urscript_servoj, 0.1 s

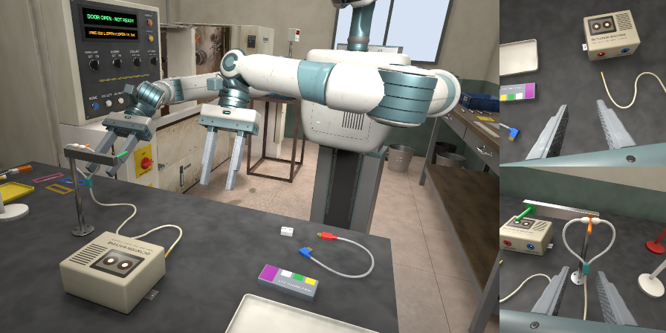R joints 46 73 -46 117 -129 48 35, 686 -414 131, 80 18 -57, 23 -97 1, 48. L joints 94 -1 -87 94 -109 99 105, 606 -121 147, 41 8 -91, 19 -98 0, 51. Torso joints 667. Base. Camera 1135 270 442, -80 -47 -36, -52 85 5
servoj([0.8105, 1.2751, -0.8053, 2.0431, -2.2560, 0.8343, 0.6186]) # right
rq_move(159) # right
servoj([1.6477, -0.0188, -1.5182, 1.6487, -1.9110, 1.7324, 1.8242]) # left
rq_move(154) # left
set_torso([0.667])
set_base([0.000, 0.000, 0.0000])

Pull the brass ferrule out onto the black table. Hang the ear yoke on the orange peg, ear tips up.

servoj([0.7956, 1.3841, -0.7753, 2.1371, -2.2027, 0.8249, 0.6507]) # right
set_base([0.000, 0.000, 0.0001])
